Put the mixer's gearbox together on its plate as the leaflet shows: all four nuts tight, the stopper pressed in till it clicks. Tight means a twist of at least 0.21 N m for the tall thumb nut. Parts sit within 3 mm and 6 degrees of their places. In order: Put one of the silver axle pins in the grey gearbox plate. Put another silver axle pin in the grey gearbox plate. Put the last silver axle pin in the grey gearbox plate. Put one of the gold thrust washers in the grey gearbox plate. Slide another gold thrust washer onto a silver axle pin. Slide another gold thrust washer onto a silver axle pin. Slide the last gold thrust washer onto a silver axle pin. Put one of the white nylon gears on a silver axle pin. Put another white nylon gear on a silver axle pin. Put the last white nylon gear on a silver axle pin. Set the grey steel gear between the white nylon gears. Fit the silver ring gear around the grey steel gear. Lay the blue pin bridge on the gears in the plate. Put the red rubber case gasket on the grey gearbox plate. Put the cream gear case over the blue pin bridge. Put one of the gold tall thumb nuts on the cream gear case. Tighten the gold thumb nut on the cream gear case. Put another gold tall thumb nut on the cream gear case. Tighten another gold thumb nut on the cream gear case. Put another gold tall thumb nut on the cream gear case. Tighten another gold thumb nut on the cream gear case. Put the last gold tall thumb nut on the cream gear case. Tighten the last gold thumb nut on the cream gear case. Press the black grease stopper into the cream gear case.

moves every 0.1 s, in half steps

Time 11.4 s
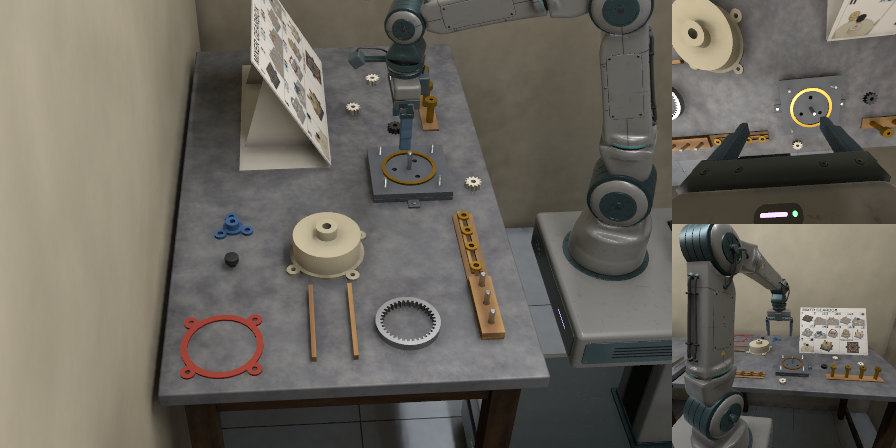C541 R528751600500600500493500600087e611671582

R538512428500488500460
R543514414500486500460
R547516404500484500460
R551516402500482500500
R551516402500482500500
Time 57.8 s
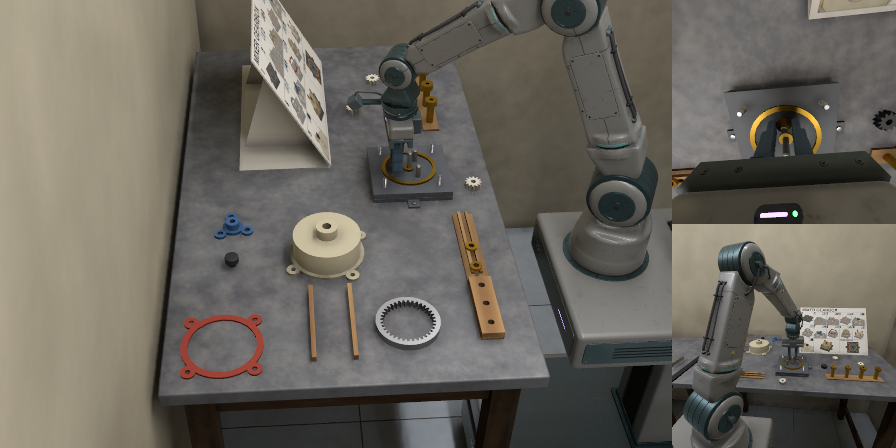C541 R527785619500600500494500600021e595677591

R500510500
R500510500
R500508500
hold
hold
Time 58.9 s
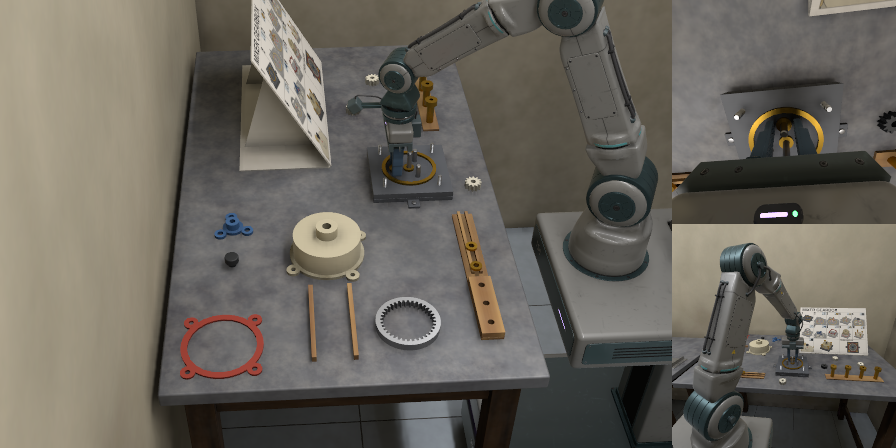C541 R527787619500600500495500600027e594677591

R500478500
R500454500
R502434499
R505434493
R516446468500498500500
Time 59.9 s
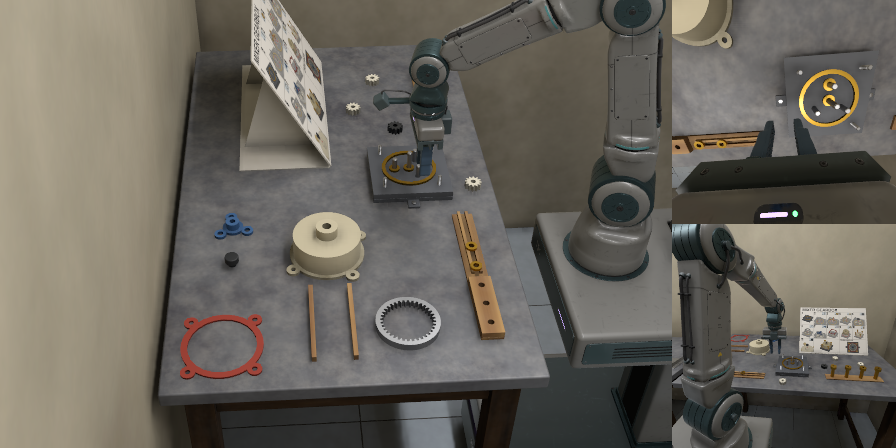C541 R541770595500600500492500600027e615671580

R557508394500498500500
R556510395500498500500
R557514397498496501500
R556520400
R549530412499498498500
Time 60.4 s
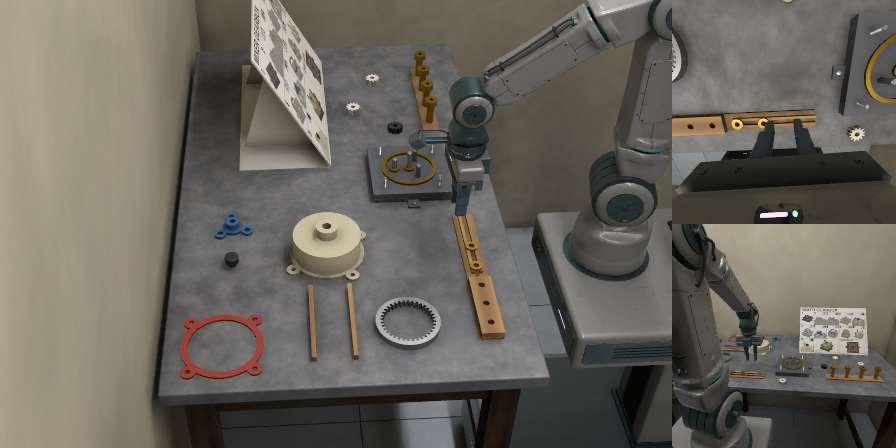C541 R555774569499600500490500600027e629669574

R538536428499498498500
R523538455
R512532480
R502524496
R498514501
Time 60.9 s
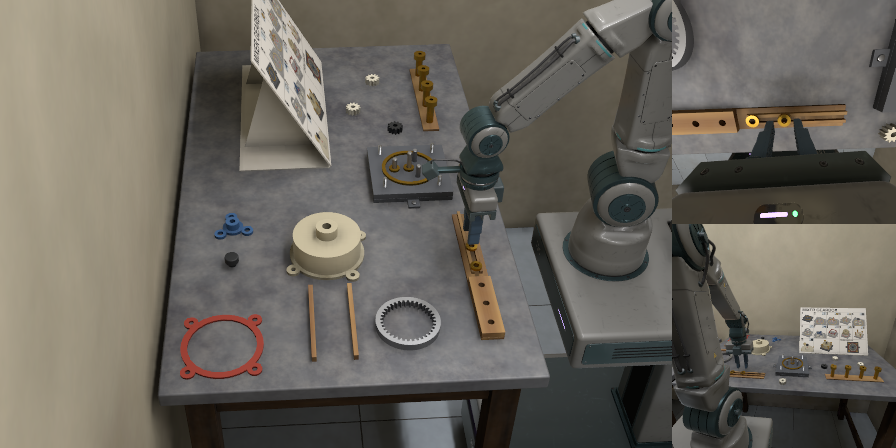C541 R559782562500600500489500599027e628669573

hold
R500502500
hold
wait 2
R500514500500500500503
R500528500
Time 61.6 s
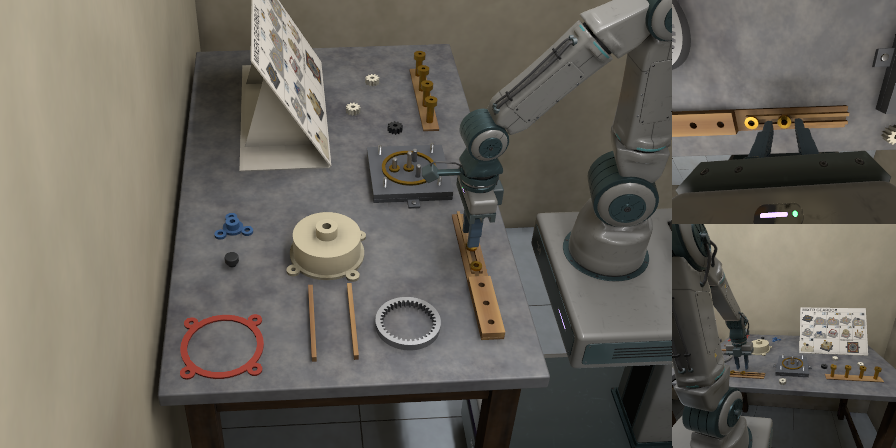C541 R559784562500600500489500599030e627669574

R500530500
R500522500
R500514500
R500510500
R500506500
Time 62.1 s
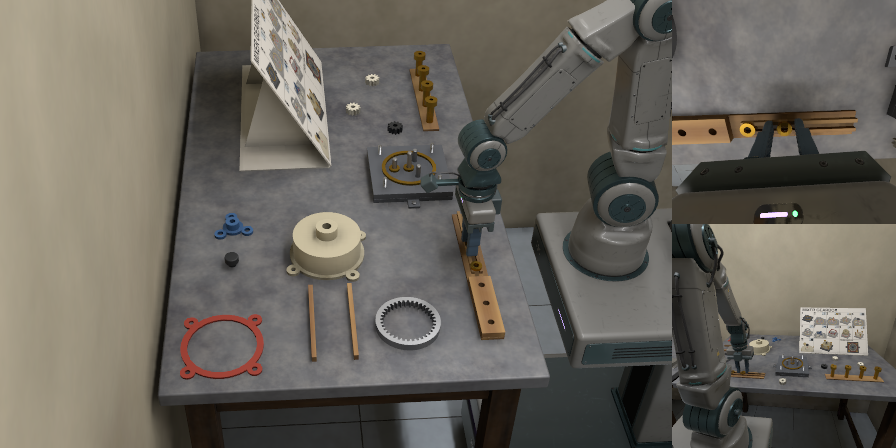C541 R559789562500600500489500599030e622670574

hold
hold
R500500500500500500487
hold
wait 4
R500480500
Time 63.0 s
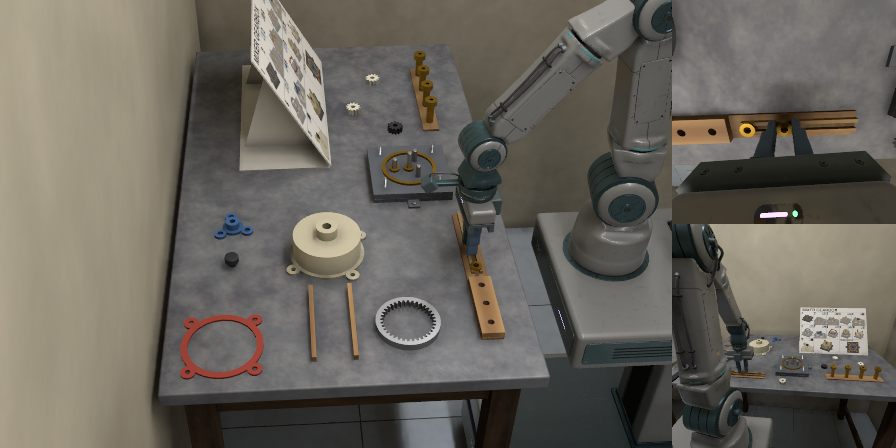C541 R559789562500600500489500599021e622670574

R498460505500502500500
R491450521500512500500
R482456542500526500500
R472462569500542500500
R465466589500552500500
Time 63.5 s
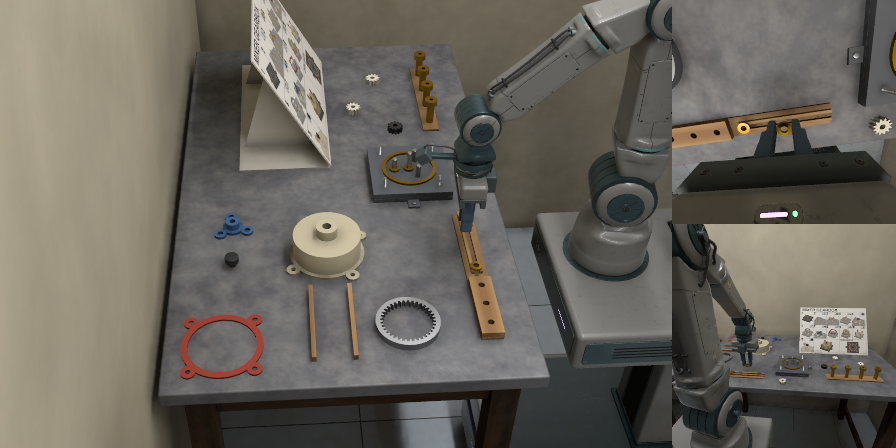C541 R556779569500600500506500600021e628669574

R460472601500558500500
R459478602502562499500
R459482602502562499500
R460486603500562500500
R458492604501562502500
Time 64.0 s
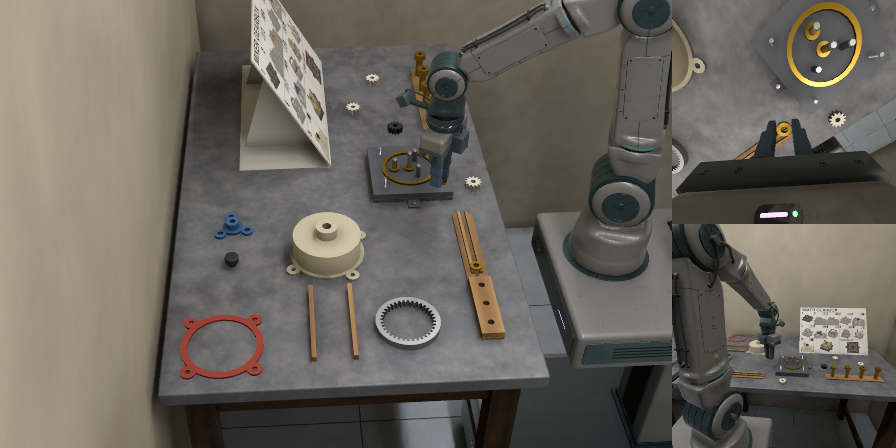C541 R546773595500600499556500583021e620670578

R460498601501560502500
R465508584500550500500
R475516565500538500500
R486522536503522501500
R494524515503510501500
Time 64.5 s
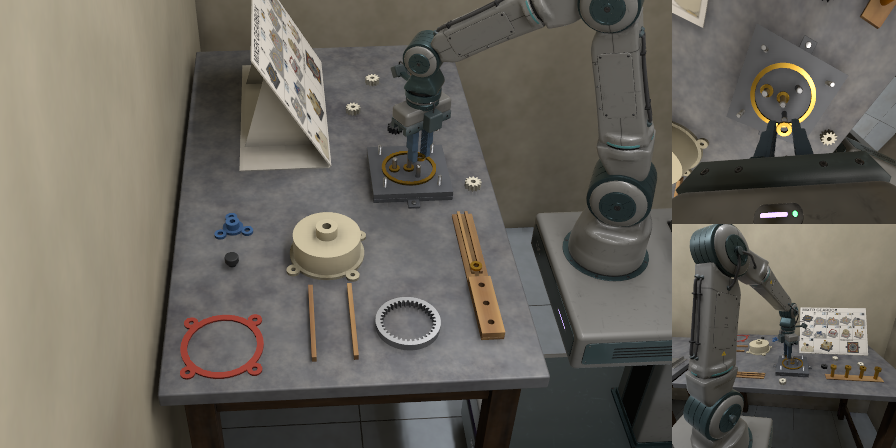C541 R538775614500600499583500555021e608672585

R500520500e493502511
R500514500
hold
hold
hold
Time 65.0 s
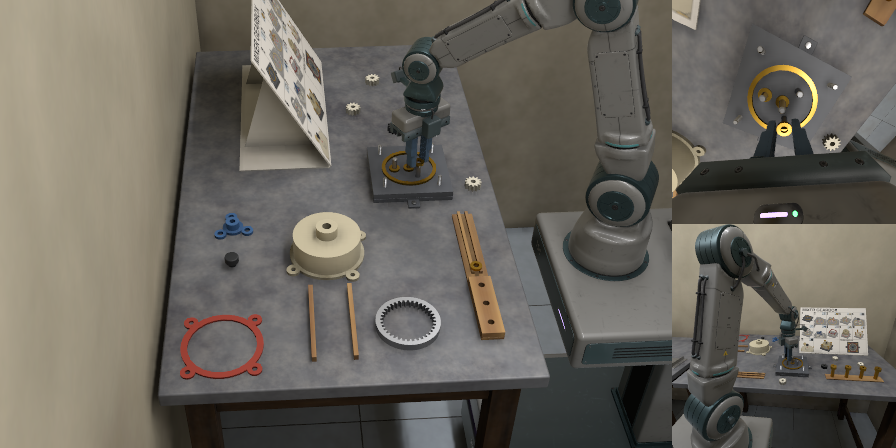C541 R538778614500600500584500555021e607672586

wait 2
R500502500
R500504500
R500508500
R500510500499500498500
R500510500
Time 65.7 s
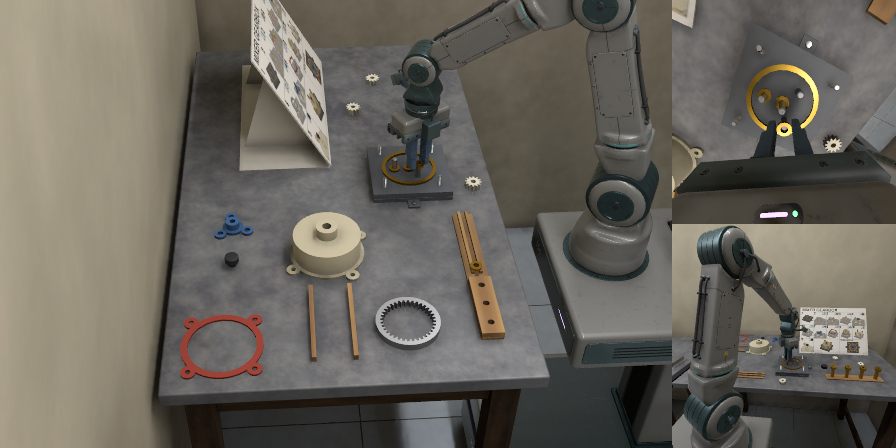C541 R538780614501600500584500555021e606673587

R500510500
R500510500
R500510500
R500510500
R500510500
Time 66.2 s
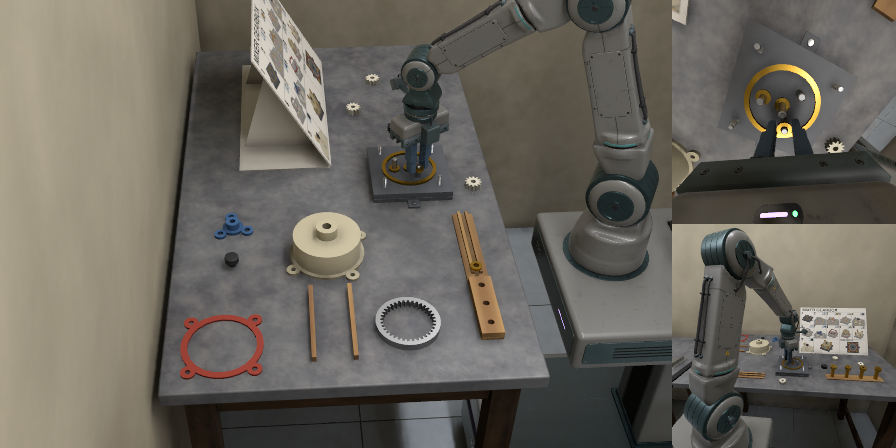C541 R538783614501600500584499555021e604673587

R500512500
R500512500
R500510500
R500510500
R500510500
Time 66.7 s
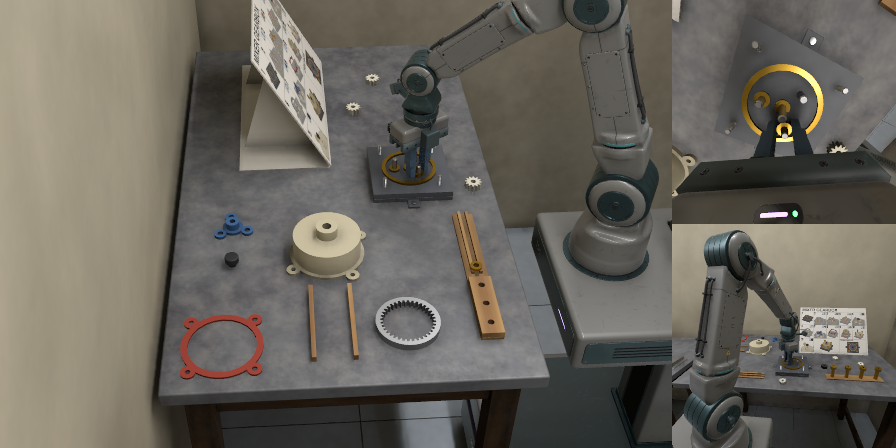C541 R538785614501600500584499555021e603674588

R500512500
R500508500
hold
hold
R500502500500500500510
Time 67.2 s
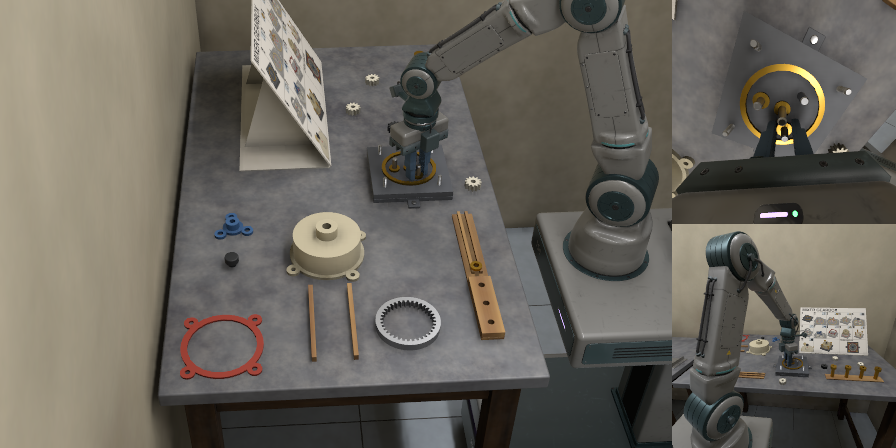C541 R538787614501600500584500555023e602674588

R500502500500500500506
hold
hold
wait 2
R500476500
R499452498500498500500
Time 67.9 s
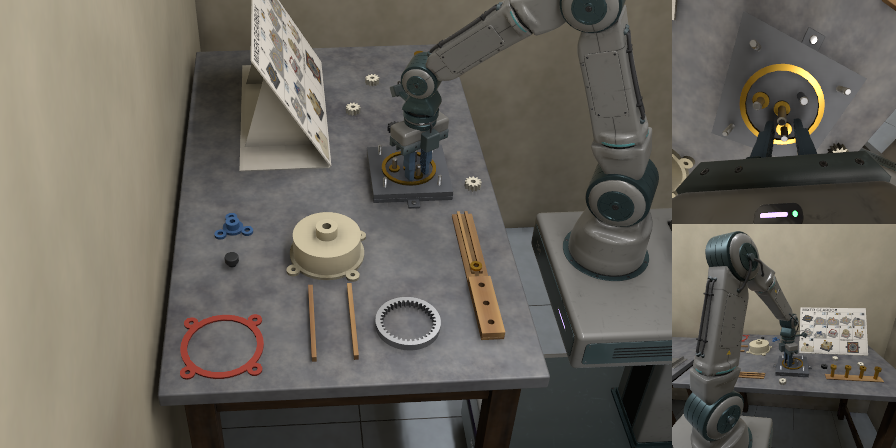C541 R538787614501600500584500555027e603674588

R502438495500496500500
R506444483500488500500
R515456453500470500500
R526468421500452500500
R534480398500438500500
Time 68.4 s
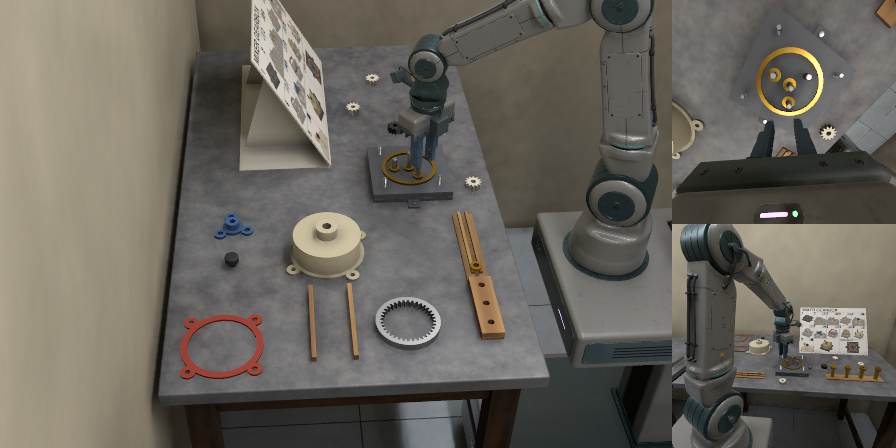C541 R540774607500600500575500566027e614671582

R536490390500430500500
R537498387500428500500
R538504384499428498500
R538506384499428498500
R538506384499428498500
